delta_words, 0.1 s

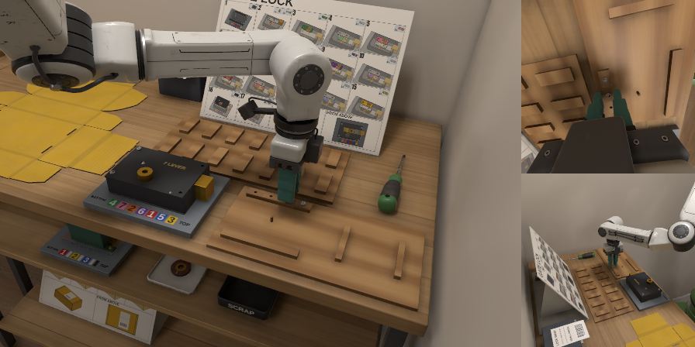R 67 478 595, 0 100 0, -35 0 -94, 19. Base. Camera 1368, 2 60 80, 100 -4 0

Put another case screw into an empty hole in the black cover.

R left 1 down 8 away 1 B500500500
